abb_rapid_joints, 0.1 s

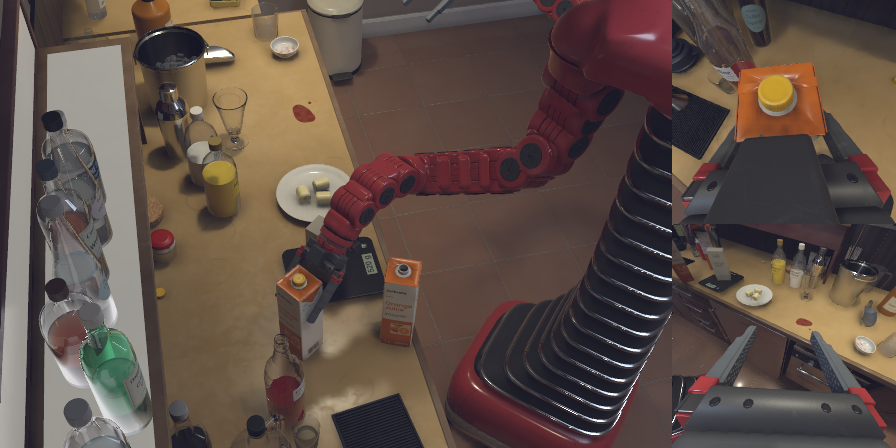R joints 78 18 -33 11 33 -37 104, 647 -194 277, 30 84 -46, 94 -33 1, 80. L joints 66 9 -25 24 -59 -25 7, 439 686 155, 13 71 -69, 98 -19 -1, 80. Torso joints 820. Camera -144 1464 1522, 35 -56 -75, -85 -53 0
T_ROB_R: MoveAbsJ [77.9,17.8,-32.5,11.1,32.7,-37.2,104.2], vmax, fine, tool0;
T_ROB_R: g_MoveTo 80.0;
T_ROB_L: MoveAbsJ [66.0,9.3,-25.4,24.0,-59.3,-25.3,6.7], vmax, fine, tool0;
T_ROB_L: g_MoveTo 80.0;
Set_torso [820.2];

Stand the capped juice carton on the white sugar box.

T_ROB_L: MoveAbsJ [66.8,9.3,-25.3,23.7,-58.5,-25.0,6.9], vmax, fine, tool0;
